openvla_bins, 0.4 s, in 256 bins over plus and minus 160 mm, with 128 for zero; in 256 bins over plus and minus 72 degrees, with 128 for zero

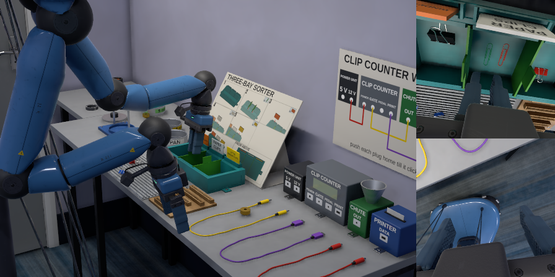R -77 188 1535, 19 89 41, 35 33 -88, 94. L -44 35 2105, -15 96 26, 52 29 -80, 17. Base. Camera 851, 0 -94 -35

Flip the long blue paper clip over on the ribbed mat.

128 128 128 128 128 128 255 74 117 131 127 126 130 125 128 128 128
